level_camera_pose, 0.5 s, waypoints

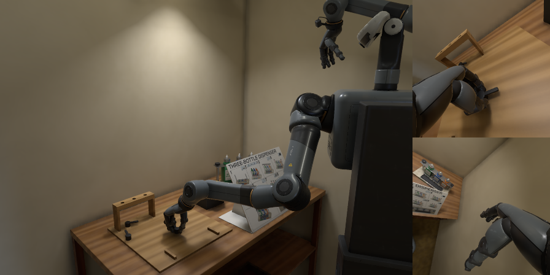R 539 -38 1251, 36 92 -18, -11 23 97, 96, tips 17 -13 122, 29 106 123, 6 107 125, -18 107 121. L -121 620 1042, 1 100 -1, 86 -2 -50, 14, tips 17 -33 123, 25 -64 125, 6 -63 124, -13 -41 58. Base. Camera 653, 0 23 97, 100 1 0
R635491563536592482489523597096t500500500i500500500m500500500r500500500 L470655510501600499586498450014t500500500i500500500m500500500r500500500 B500500500

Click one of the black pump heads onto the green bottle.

R635490563 L474639520501600499570499429000t501490497i500506498m500504498
